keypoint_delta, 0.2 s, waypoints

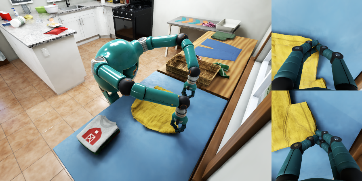R 239 744 463, 5 100 -5, 84 -7 -54, 0, tips 0 -3 145, 12 4 148, -12 -3 145. L 378 746 750, 1 100 0, 77 -1 -63, 0, tips 0 6 146, 12 -3 148, -12 -5 148. Base. Camera 1574, -2 66 75, 100 3 0

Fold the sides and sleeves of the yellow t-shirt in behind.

R505506490499501499505499493t500524485i500477487m500484490 L506504498500500501500500499t500473484i500522488m500522488 B500500500
